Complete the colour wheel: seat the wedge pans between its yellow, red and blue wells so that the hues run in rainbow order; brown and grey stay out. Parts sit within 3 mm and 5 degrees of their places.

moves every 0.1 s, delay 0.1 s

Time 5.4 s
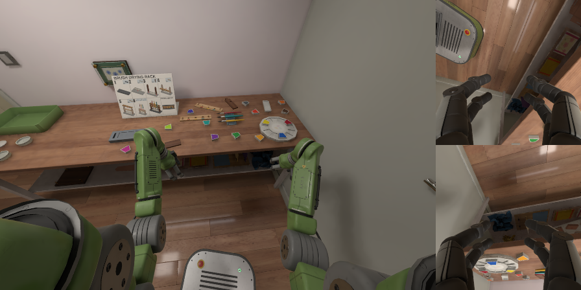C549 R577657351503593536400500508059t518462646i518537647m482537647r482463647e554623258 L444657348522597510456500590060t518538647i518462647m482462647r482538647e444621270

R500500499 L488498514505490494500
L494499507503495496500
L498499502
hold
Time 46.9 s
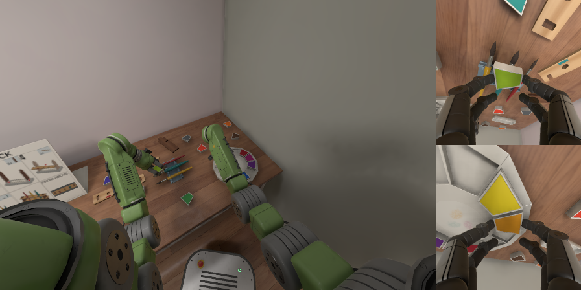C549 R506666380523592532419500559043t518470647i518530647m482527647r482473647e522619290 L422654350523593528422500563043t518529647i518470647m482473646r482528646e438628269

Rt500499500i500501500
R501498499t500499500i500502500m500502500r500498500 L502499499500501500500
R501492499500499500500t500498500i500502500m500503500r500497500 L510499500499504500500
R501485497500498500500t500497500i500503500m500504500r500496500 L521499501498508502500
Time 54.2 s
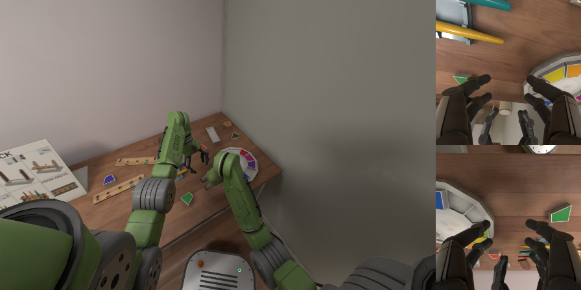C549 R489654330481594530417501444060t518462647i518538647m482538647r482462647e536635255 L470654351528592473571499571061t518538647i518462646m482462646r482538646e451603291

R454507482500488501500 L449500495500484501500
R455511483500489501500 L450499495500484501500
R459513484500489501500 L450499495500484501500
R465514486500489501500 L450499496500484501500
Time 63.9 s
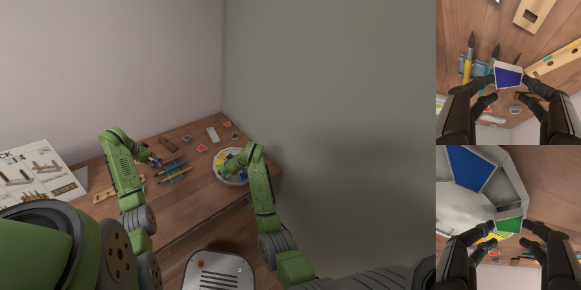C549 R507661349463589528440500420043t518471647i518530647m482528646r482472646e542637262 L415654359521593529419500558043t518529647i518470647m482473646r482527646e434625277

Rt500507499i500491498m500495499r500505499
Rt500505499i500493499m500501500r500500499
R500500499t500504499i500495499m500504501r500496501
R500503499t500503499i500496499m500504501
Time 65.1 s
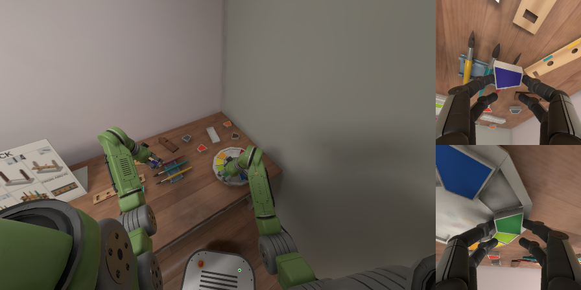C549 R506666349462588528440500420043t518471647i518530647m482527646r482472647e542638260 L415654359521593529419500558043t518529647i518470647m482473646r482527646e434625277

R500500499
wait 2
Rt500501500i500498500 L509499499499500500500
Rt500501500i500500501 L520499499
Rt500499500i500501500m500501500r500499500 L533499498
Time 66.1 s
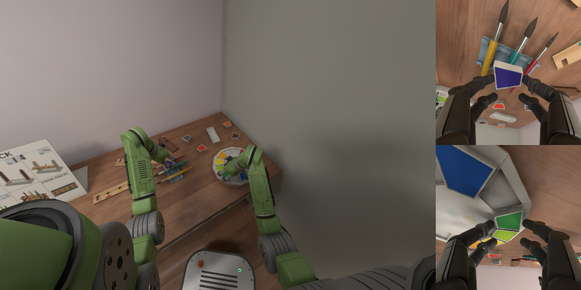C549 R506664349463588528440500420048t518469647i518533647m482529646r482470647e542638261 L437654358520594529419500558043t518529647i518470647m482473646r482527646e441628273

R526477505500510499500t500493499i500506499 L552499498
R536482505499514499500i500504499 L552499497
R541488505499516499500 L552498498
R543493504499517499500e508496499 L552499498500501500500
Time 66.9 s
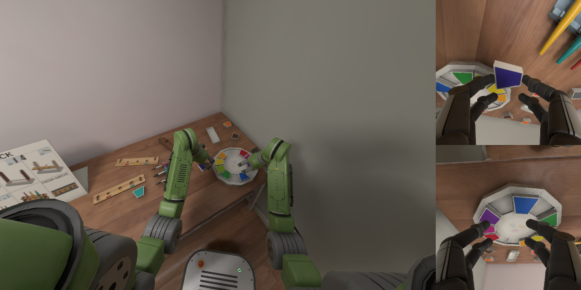C549 R538654352480590538412500453061t518462646i518538646m482537646r482462647e547635261 L483654357520594528419499559043t518529647i518470647m482473646r482527646e454630272

R542499494499518499500e507500496 L551499498
R542500492498518499500e507500496 L551499498500500500500
R541499490498517499500e506500495 L551499497
R539499488498517499500 L551499498500500499500
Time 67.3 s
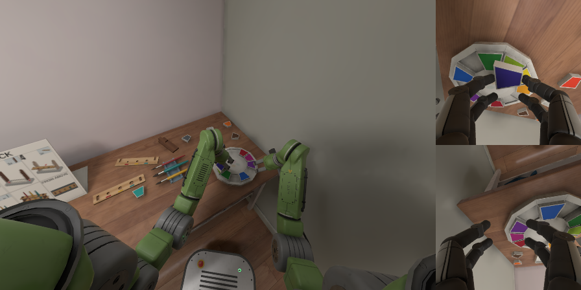C549 R555654350490591540403500475060t518462646i518538646m482537646r482462647e551635259 L503654356520594528419499559043t518529647i518470647m482473646r482527646e462629276

R538500486498518499500 L551500498
R538500484498518499500 L551502498
R536500483498517499500 L549504498
R533499483498517500500 L544508498
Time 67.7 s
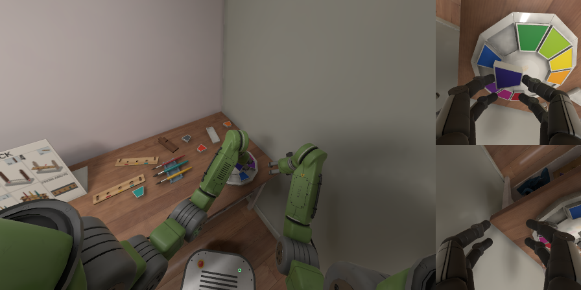C549 R575654343502593538400500505060t518462646i518538646m482537646r482462647e553635256 L529655356520594528419500558043t518529647i518470647m482473646r482527646e472627281

R529499484498517500500 L536512498
R521499487499514499500 L521514499
R512499490499509499500 L507513500
R504499494499505500500 L499507500
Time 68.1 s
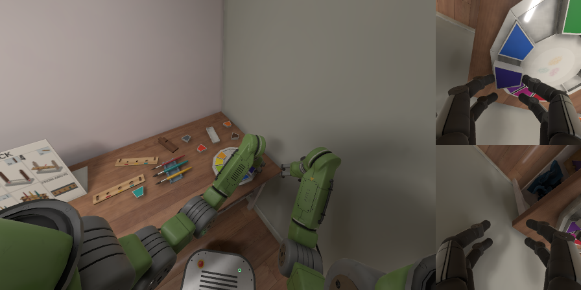C549 R586654337509593535403500526060t518462646i518538646m482537646r482462647e554635254 L541660355520594527419500559043t518529647i518470647m482473646r482527646e480625283

R500499498
hold
L499499500500500500500
hold
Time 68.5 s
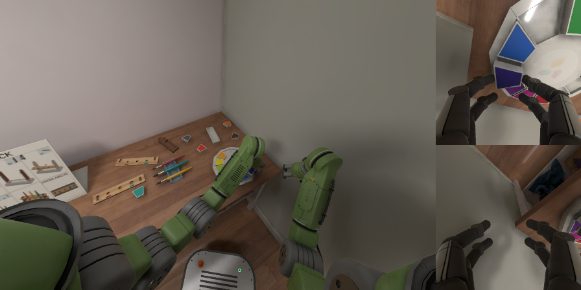C549 R587654336511593534405500530060t518462646i518538646m482537646r482462647e555635254 L542662355520594528419500559043t518529647i518470647m482473646r482527646e480626283

L499499499
hold
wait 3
L498499500
R498499499 L497499500
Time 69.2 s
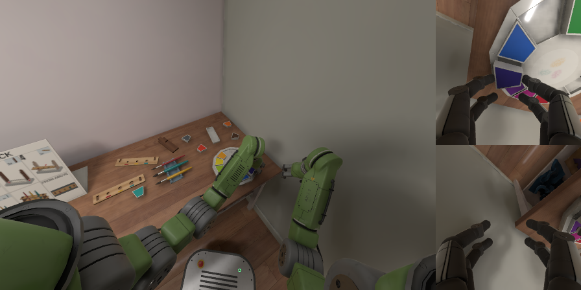C549 R587654336511594534405500530060t518462646i518538646m482537646r482462647e555635254 L542662355520594528419500559043t518529647i518470647m482473646r482527646e480626283

hold
R498499499
L499499499
hold
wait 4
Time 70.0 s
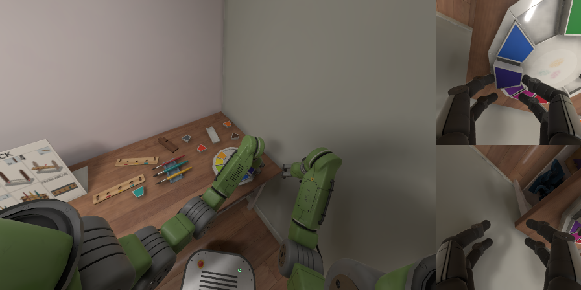C549 R587654336511594534405500530060t518462646i518538646m482537646r482462647e554635254 L541662355520594528419500559043t518529647i518470647m482473646r482527646e480626283

L499503499
L499507499
L499508499
L499507499
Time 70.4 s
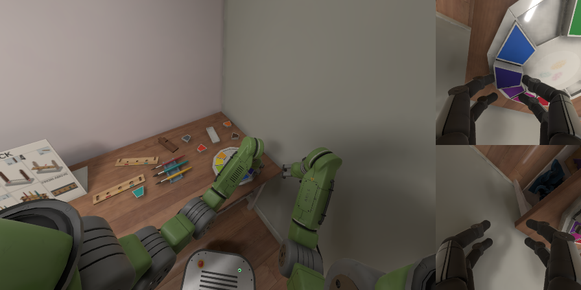C549 R587654336511594534405500530060t518462646i518538646m482537646r482462647e554635254 L541664355520594528419500559043t518529647i518470647m482473646r482527646e480626282

L499506499
L499504499
hold
hold
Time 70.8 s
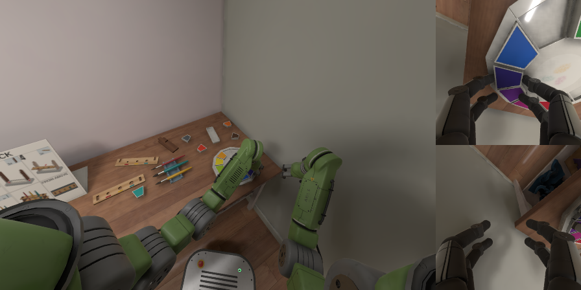C549 R587654336511593534405500530060t518462646i518538646m482537646r482462647e555635254 L541666355520594528419500559043t518529647i518470647m482473646r482527646e479627282

hold
Lt500499500i500501500
R498499500 Lt500499500i500500501
R495499504500504500500 Lt500501500i500499500m500499500r500501500
R490499509500508500500 L499498499t500502500i500498500m500498500r500502500
R484499516500512499500 L498491499t500503500i500497500m500497500r500503500
R479499521500516499500 L494482499500499500500t500503500i500496500m500496500r500504500
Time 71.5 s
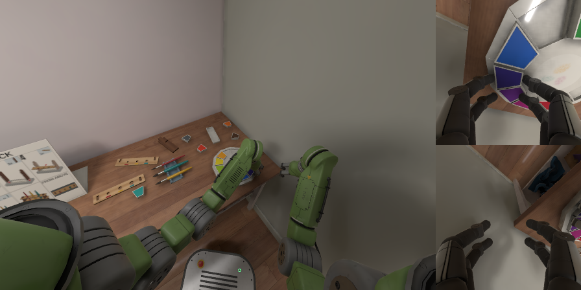C549 R585654338513594533407500536060t518462646i518538646m482537646r482462647e554635256 L541666355520594527419500559045t518531647i518469647m482473646r482528646e479627282

R476499522501518500500 L479477498500495500500t500507499i500493499m500491500r500509500
R476499523501518500500 L462477498500490500500
R475498523500518500500 L451482497501487500500m500493500
R475498523500518500500 L447488497501485500500t500501500r500503500
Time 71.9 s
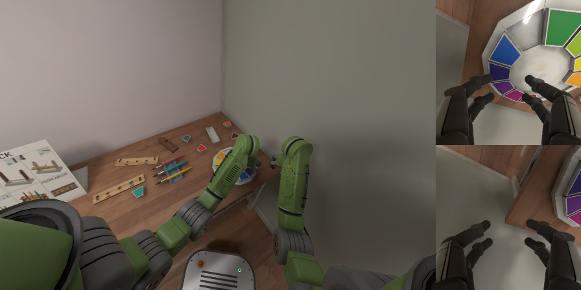C549 R577654347520593529417500556060t518462646i518538646m482537646r482462647e551634264 L535659355519594529416500554055t518536647i518464647m482467646r482533646e476627281

R475499523501518500500 L446494497500484500500
R476499523501518500500 L447497497500485501500
R476499523501518500500 L450499497500485501500
R477499522501518500500 L456500498500485501500
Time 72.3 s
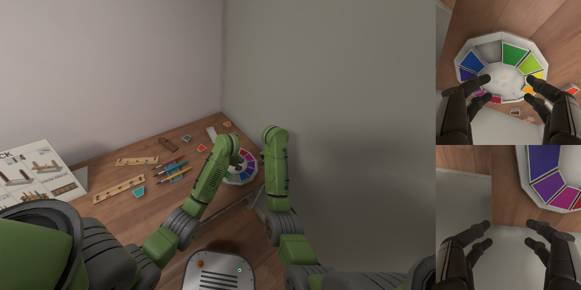C549 R566654359529593521439501579060t518462646i518538646m482537646r482462647e547629276 L510654354512593534405500532060t518538646i518462646m482462646r482537646e466631275

R479499519501518500500 L467500498500487501500
R482499517500517500500 L479500498500490501500
R486499512500514501500 L490500498
R491499508501510501500 L497500499
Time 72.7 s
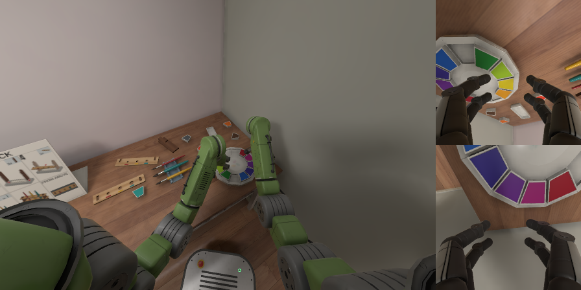C549 R557654368534593512463501593060t518462646i518538646m482537646r482462647e542623288 L495654354505593536401500514060t518538646i518461646m482462646r482537646e461632271

R496499503
L501499499500500500500
hold
hold
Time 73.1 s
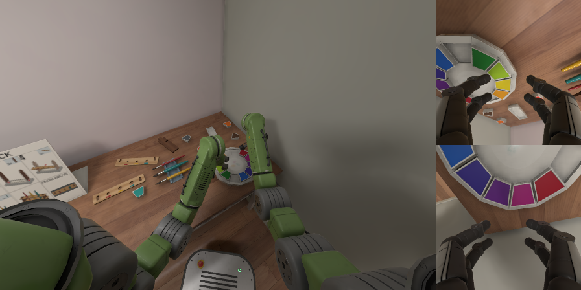C549 R554654370534593510471501596060t518462646i518538646m482537646r482462647e540620291 L494654353504593535401500513060t518538646i518461646m482462646r482537646e461632270

hold
hold
R501499499
hold
L501499499
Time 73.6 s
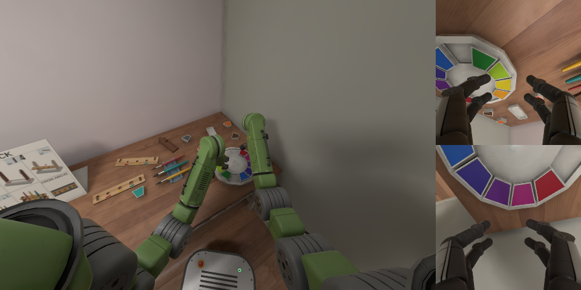C549 R554654370534593510471500596060t518462646i518538646m482537646r482462647e541620291 L494654354504593535401500513060t518538646i518461646m482462646r482537646e461632271

hold
L500500499
hold
B502499503
B509498511
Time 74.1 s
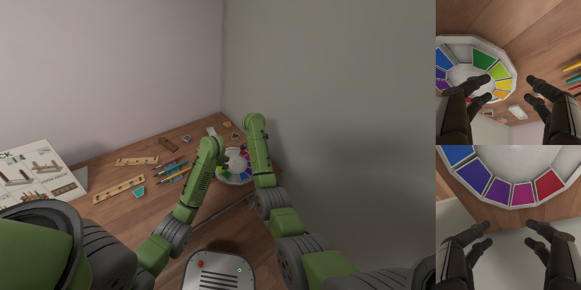C549 R554654370534593510471500596060t518462646i518538646m482537646r482462647e541620291 L495654354504593535401500513060t518538646i518461646m482462646r482537646e461632271

B520495522
B530493534
B538492543
B545491550
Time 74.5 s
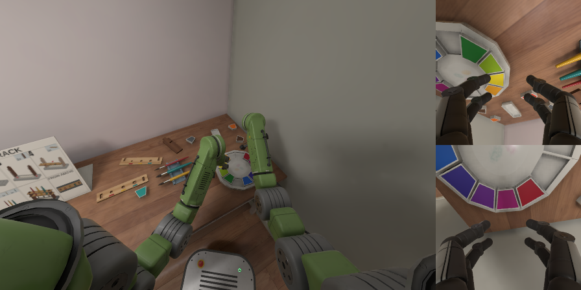C549 R555653371534593511471500596060t518462646i518538646m482537646r482462647e541620293 L495654355504593536401500513060t518538646i518461646m482462646r482537646e462632273

B549490556
B551489559
B551489558
B548490555
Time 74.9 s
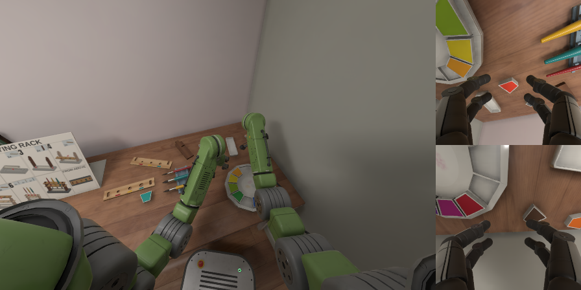C549 R554654370534593510471500596060t518462646i518538646m482537646r482462647e540620291 L494654354504593535401500513060t518538646i518461646m482462646r482537646e461632271

B544491551
B538492544
B530494535
B520496524
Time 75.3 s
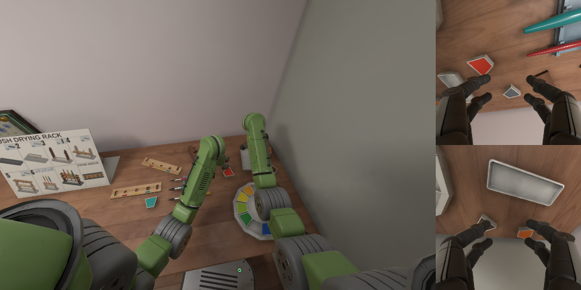C549 R554654369534593510471500596060t518462646i518538646m482537646r482462647e540620292 L494654353504593535401500513060t518538646i518461646m482462646r482537646e460632271

B510498512
hold
hold
hold
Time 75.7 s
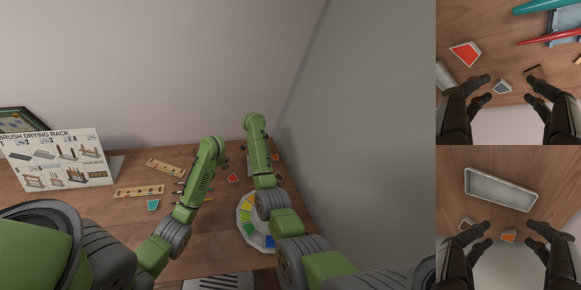C549 R554654369534593510471500596060t518462646i518538646m482537646r482462647e540620289 L494654353504593535401500513060t518538646i518461646m482462646r482537646e461632269

hold
hold
hold
hold
